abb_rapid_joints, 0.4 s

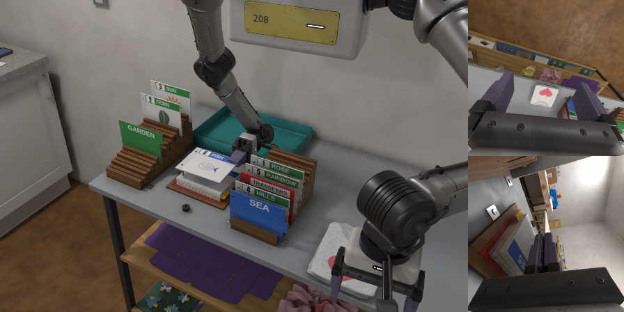R joints -29 14 -77 40 -105 -108 68, -77 -199 88, 99 -12 -6, 5 -5 100, 2. L joints 51 45 -56 95 63 -95 41, 536 289 386, 0 0 -100, 0 -100 0, 94. Torso joints 652. Base. Camera 1016 275 943, -75 -33 -57, -40 92 0
T_ROB_R: MoveAbsJ [-29.3,13.5,-77.2,40.5,-104.7,-108.0,67.6], vmax, fine, tool0;
T_ROB_R: g_MoveTo 2.1;
T_ROB_L: MoveAbsJ [50.5,44.8,-56.3,94.8,63.5,-95.4,40.6], vmax, fine, tool0;
T_ROB_L: g_MoveTo 94.0;
Set_torso [652.0];
Set_base [0.0,0.0,0.0];

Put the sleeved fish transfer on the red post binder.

T_ROB_R: MoveAbsJ [-28.5,11.2,-77.1,34.8,-103.9,-109.6,81.5], vmax, fine, tool0;
T_ROB_R: g_MoveTo 0.1;
Set_base [0.0,0.1,0.0];
